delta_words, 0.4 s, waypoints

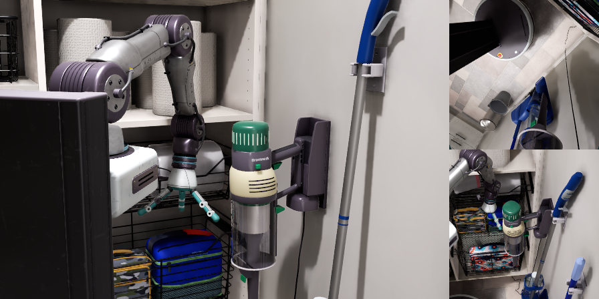R -106 421 1184, -8 98 -20, 85 18 50, 119, tips 0 -99 101, 86 50 102, -87 50 100. Camera 658, 0 20 98, 100 -1 0

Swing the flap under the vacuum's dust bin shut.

R right 14 down 99 away 16 cw 5 tipright 1t500498497i502501497m499501498
